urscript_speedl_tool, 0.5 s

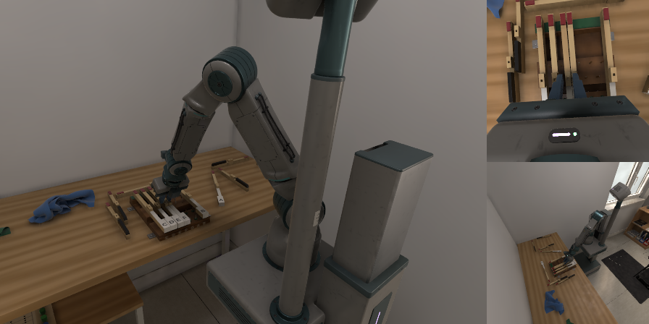R -243 570 920, -32 85 42, 79 0 61, 18. Base. Camera 649, 2 41 91, 100 -5 0

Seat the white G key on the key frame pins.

speedl(in_tool([0.090, 0.013, -0.037, 0.12, 0.00, -0.20]), a=5)
rq_move(213)
set_base([0.000, 0.000, 0.000])
